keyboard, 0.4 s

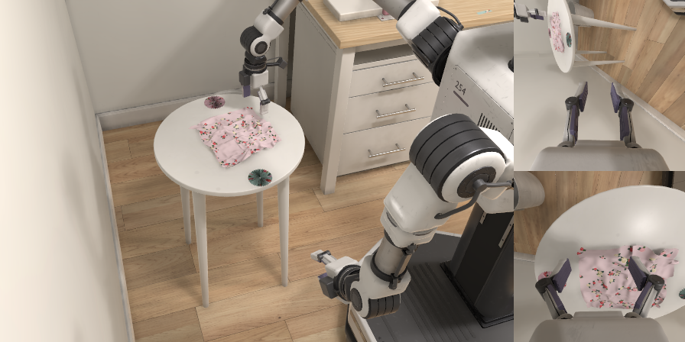R -4 1002 1333, 0 100 0, 52 0 -85, 93. L 138 925 668, -30 62 72, 32 78 -54, 40. Camera 1662, 0 70 72, 100 0 0

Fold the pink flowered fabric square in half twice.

R> d6 r11 s32 q2 x40
